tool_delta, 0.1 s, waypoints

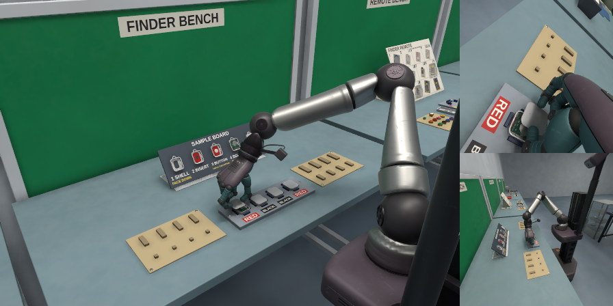R 9 594 835, 2 100 2, -80 2 -60, 17, tips 17 24 107, 17 68 108, 6 45 64, -10 42 58, -22 41 52. Base. Camera 625, -1 46 89, 100 1 0

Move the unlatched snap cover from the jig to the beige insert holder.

R469570497499500500485t500503499i501496498m500500500r500500500l501499501 B500500500
